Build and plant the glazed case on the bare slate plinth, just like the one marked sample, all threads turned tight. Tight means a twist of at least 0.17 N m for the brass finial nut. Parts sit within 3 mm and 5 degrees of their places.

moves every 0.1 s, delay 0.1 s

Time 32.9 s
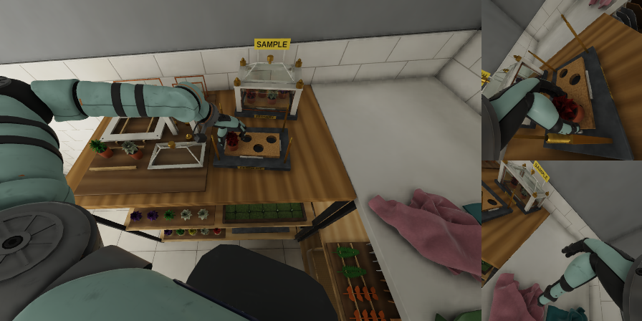C556 R600549287500600500514500599080t513490603i518589604m503590605e623517196 L487601342500600500409500458055t512495605i520427605m505427605e398539311 E520547

L482457500500499500500
L468463501500498500500m500499500
L456478502499497500500
L449492503499497500500
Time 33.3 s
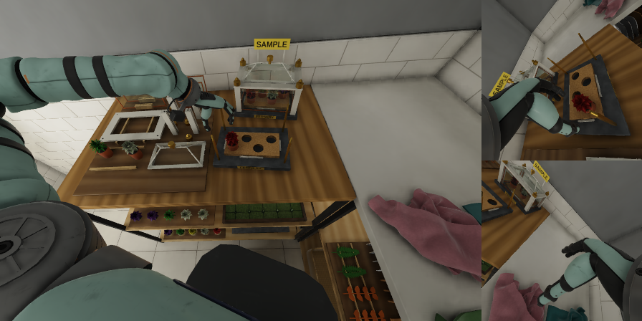C556 R600549287500600500514500599080t513490603i518589604m503590605e623517196 L477584343500600501410500456057t512495605i520426605m505425605e392530304 E520547

L446500503500497500500
L446504503500497500500
L446505503499496501500
L447504503499496501500
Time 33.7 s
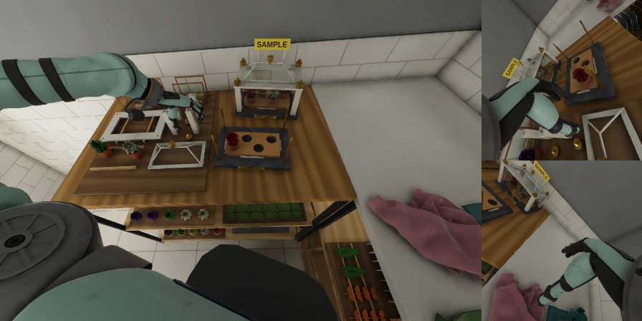C556 R600549288500600500514500599080t513490603i518589604m503590605e623517196 L454585345501600500412501452057t512496605i520426605m505426605e382524288 E520547

L447504501500497501500
L447504500500497501500
L446504500500497500500e495495480
L447503499500497500500e495498482
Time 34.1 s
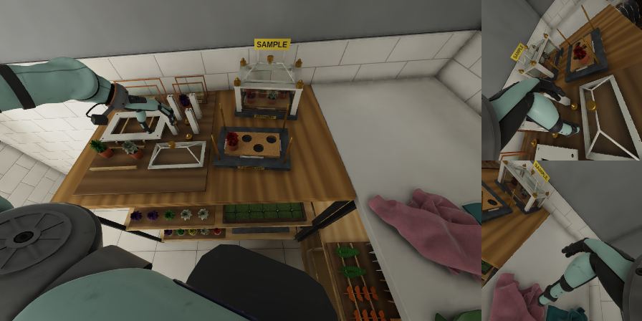C556 R600549288500600500514500599080t513490603i518589604m503590605e623517196 L430587346500600500415500447057t512496605i520426605m505426605e378519276 E520547

L447504498500496501500
L447504498500496501500
L447504497500497501500
L447504496500497501500e497505492
